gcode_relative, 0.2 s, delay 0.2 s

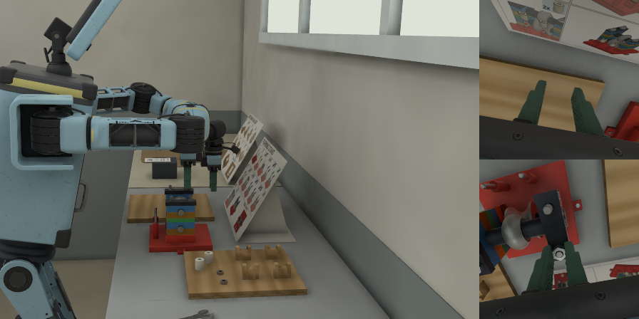R 413 31 167, 0 -1 -100, 14 99 -1, 16. L 546 226 100, 1 0 -100, -14 -99 0, 35. Base. Camera 70 -1742 648, 27 94 -22, 96 -27 3

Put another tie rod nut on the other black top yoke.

T1 G91 G1 X0.6 Y-0.2 Z-0.1 A0.4 B-0.2 C-25.6 S9.4
